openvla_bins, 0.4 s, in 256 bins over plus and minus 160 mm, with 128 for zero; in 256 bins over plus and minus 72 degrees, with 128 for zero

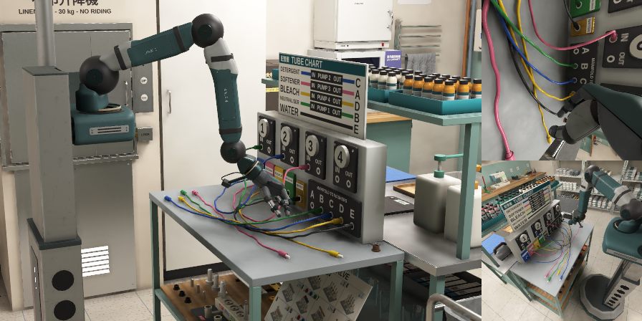R 125 155 2062, 37 85 -39, 71 1 70, 11, tips 15 28 124, 15 65 125, 6 44 74. Camera 707, 0 -98 -22

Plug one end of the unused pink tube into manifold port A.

117 164 90 142 154 126 29 128 128 128 128 128 128 128 128 128
